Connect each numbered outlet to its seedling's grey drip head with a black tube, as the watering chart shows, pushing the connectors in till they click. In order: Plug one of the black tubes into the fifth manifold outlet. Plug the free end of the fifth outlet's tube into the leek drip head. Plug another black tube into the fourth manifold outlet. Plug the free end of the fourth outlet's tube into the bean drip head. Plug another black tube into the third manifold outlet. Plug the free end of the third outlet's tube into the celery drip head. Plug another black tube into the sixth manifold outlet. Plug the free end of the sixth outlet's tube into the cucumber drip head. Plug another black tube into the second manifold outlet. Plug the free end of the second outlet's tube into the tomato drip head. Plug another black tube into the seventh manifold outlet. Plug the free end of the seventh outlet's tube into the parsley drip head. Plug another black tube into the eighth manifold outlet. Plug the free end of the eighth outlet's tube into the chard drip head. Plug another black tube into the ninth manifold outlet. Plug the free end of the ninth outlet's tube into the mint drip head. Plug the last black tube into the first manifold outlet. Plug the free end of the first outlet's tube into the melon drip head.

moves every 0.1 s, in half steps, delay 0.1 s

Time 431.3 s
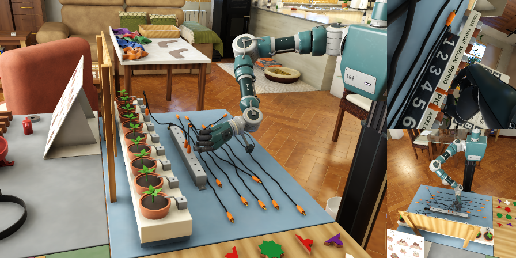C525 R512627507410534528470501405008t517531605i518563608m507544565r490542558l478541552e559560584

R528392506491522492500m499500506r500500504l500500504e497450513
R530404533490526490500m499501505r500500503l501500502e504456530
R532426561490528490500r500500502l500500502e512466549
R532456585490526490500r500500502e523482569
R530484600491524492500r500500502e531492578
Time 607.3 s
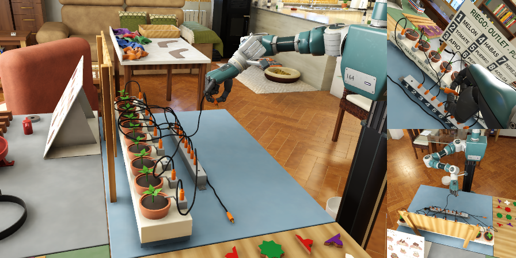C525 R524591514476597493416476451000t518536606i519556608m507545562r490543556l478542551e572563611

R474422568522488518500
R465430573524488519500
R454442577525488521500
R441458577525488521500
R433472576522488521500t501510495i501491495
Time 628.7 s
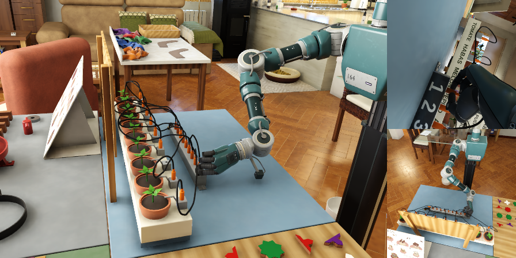C525 R513638480413534536461498408000t516537606i518557608m506545563r490543556l478542551e561573554

R503498500i500501500
R506496498t500498500i500502500
R524484491t500498500i500502499
R542464481500498500500t500497500i500502499
R545434479499494496500t500492500i499508499m500499504r500499504l501499503e488460502
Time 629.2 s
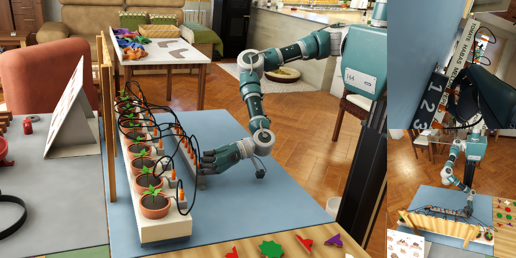C525 R516636479413535536461498408003t516535606i518560608m506545563r490543556l478542551e560572554

R536406484500492490500t500491500i498512500m500498507e481434515
R526390491500490487500t501491501m500498507r500498507l501498506e481424531
R520388502499490486500t501494501m500500506r500499504l500499503e486426546
R504402533499488483500i500501500m500501505r500500504e490422579
R489422566499484480500r500500502l500500502
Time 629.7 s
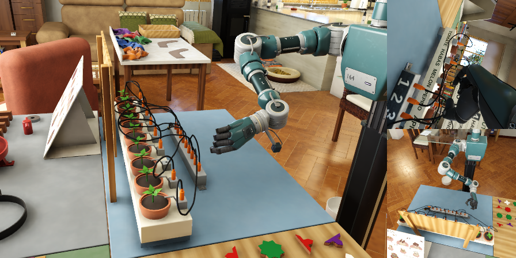C525 R523611477415544528469501405019t516523607i517572608m506543571r490541562l478539556e556553564

R478456593498486481500r500500502
R470482605497488484500r500500502e525468635
R465500609499488486500r500500502l501500502e536476628
R466506606499488486500r500499501e544482616
R467510608499490486500e551486609
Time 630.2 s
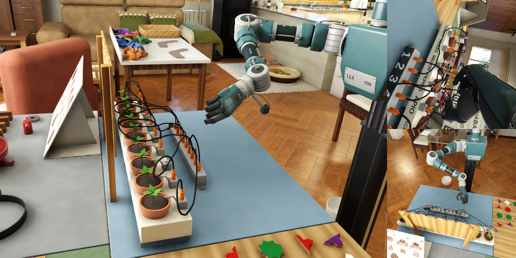C525 R516604503420557517482503402020t517522607i517572608m506544574r490541566l479539559e563543598

R465508609499490486500
R464512607499488486500
R466522606499488486500
R467530602499490486500
R471534594499490486500
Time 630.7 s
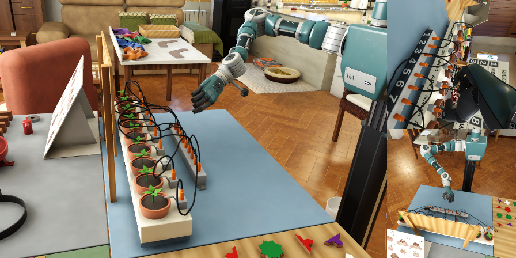C525 R506609531427568508493504400020t517522607i517572608m506544574r490540566l479539559e577540620

R480526563500492490500
R488514533499496496500
R497512518499498496500
R497512518500498497500
R497512518502498496500
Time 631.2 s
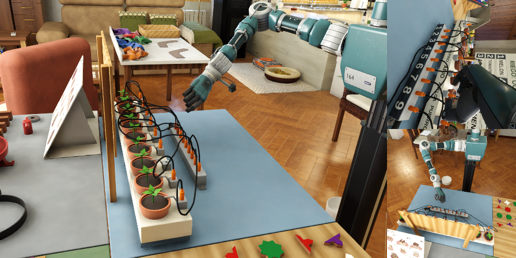C525 R502615544432573503498503400020t517522607i517572608m506544574r490540566l479539559e579534621

R498512520502498496500e495486491
R496510517500498497500e497500497
R491512520e505520509
R494510521500500497500e508538516
R498516523499496496500e519562529
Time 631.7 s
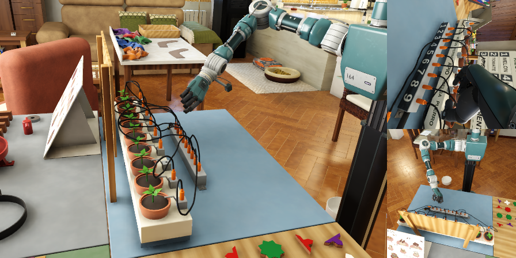C525 R499618550433575503499503400020t517522607i517572608m506544574r490540566l479539559e579536622

R497520534499494496500e525572534
R493524545501494494500
R488522546501494494500
R485532554499492493500
R477546573498490488500
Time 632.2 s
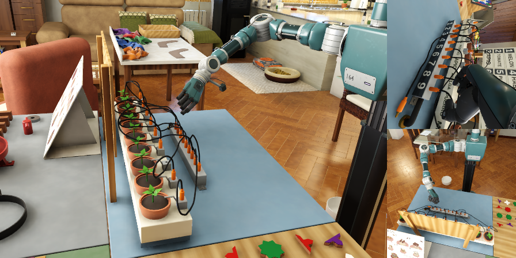C525 R496625561438578499505502400020t517522607i517572608m506544574r490540566l479539559e584551627

R475558580500490487500
R478566570498490488500
R485566548500492490500e483558470
R495558522501494494500e488556473
R504542505500498497500
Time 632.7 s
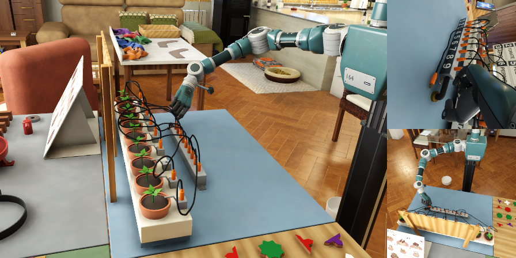C525 R490641577447585493513500401020t517522607i517572608m506544574r490540566l479539559e581565622

R504518499
hold
hold
hold
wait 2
R502496496
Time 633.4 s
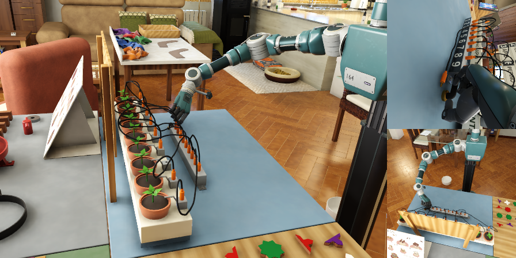C525 R491645578448585493514500401020t517522607i517572608m506544574r490540566l479539559e581567622

hold
hold
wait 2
Re503520497
Re509532498
Re510534497
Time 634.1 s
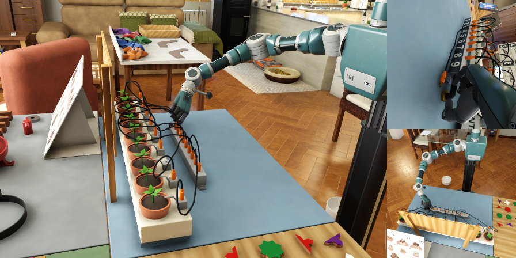C525 R490645577448585493514500401020t517522607i517572608m506544574r490540566l479539559e582570622

Re506532495
Re508532494
Re508532494
Re506532492
Re507534489
